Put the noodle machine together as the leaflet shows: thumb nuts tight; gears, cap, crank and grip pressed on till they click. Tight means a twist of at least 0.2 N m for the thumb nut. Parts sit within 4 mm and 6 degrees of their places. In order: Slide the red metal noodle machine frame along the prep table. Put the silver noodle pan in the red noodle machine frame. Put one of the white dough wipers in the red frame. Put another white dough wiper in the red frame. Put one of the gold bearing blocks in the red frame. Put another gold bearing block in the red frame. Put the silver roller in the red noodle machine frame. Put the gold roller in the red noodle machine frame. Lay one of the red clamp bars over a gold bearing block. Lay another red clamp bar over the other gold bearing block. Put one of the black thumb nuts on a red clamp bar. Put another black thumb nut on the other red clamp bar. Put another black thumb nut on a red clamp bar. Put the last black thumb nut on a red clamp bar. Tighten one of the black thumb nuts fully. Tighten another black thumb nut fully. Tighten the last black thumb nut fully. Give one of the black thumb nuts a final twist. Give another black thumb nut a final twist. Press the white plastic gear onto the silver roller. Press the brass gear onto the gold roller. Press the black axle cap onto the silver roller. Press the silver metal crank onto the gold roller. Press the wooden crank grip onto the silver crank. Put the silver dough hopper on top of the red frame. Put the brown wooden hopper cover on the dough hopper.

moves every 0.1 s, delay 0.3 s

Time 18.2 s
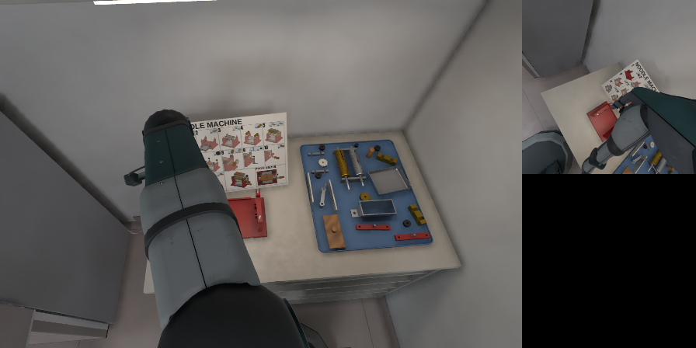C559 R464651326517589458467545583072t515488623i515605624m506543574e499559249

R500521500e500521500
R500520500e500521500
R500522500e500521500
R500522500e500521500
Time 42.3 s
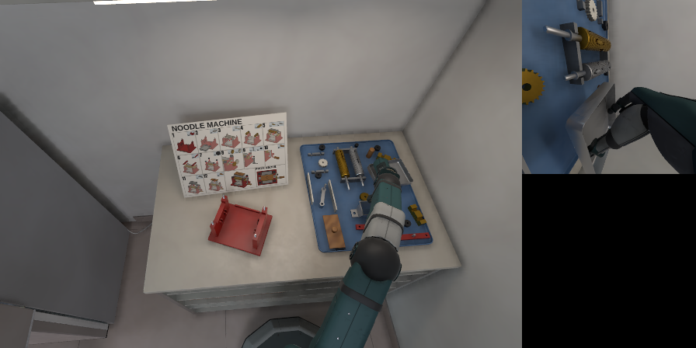C559 R627727393569571518476500597051t520502627i516591627m506544574e562647288

R444466486499493501500t497454476
R449471486499494501500
R456475486499494501500t498454476i499545476
R463481488500495500500i499545476
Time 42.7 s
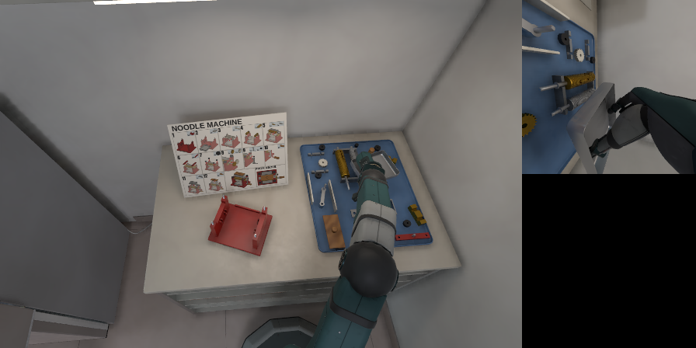C559 R604711388567570524466499594051t517502627i516591627m506544574e550629278

R471485490500496500500t498454477i499545476
R483492494i499545476
hold
R499500500
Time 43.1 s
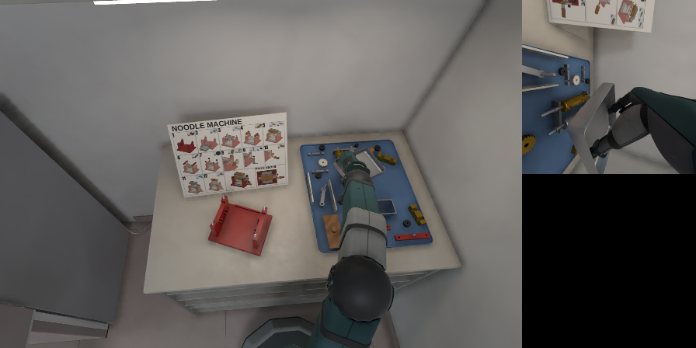C559 R588703383565570529460499592051t516502627i515591627m506544574e543621270

Rt499455477i500545476
Ri500545476
Ri500545476
Ri500545476
Rt500455477
